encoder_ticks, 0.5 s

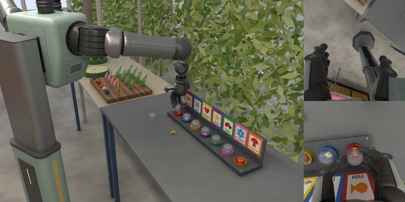R joints 77 41 -98 72 -69 -2 61, 592 -310 74, 2 5 -100, 50 86 5, 38, tips 0 -26 145, 23 21 146, 0 29 147, -23 21 145. L joints 165 58 -120 143 -83 51 -101, 299 262 460, -1 -1 -100, 1 -100 1, 126, tips 0 76 145, 23 -74 147, 0 -74 147, -23 -74 147. Torso joints 845. Base. Camera -659 -998 780, 74 52 -43, 57 -82 -2
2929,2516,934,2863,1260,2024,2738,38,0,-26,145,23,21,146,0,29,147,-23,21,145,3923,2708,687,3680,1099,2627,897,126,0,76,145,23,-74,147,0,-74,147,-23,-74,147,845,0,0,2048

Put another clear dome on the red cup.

2918,2509,933,2848,1272,2028,2730,23,0,-20,143,23,20,145,0,19,145,-23,21,145,3923,2708,687,3681,1099,2628,898,126,0,76,145,23,-74,147,0,-74,147,-23,-74,147,845,0,0,2048
